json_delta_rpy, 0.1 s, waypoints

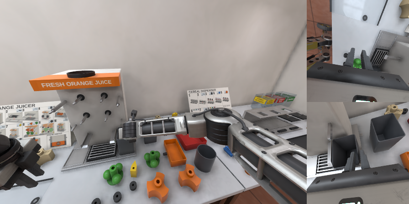R 582 68 145, 71 11 -69, 14 -99 0, 15. L 353 341 192, 15 0 -99, 98 13 15, 20. Base. Camera 132 -8 542, 90 -8 -42, -9 -100 0

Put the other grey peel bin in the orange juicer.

{"right": {"position": {"x": -20.8, "y": -8.1, "z": 20.0}, "rotation": {"roll": 0.1, "pitch": 0.2, "yaw": 0.0}}, "left": {"position": {"x": -0.2, "y": -2.0, "z": 0.0}, "rotation": {"roll": 0.0, "pitch": -0.5, "yaw": -0.5}}, "base": {"forward": 0.1, "left": 0.0, "turn_left": 0.0}}
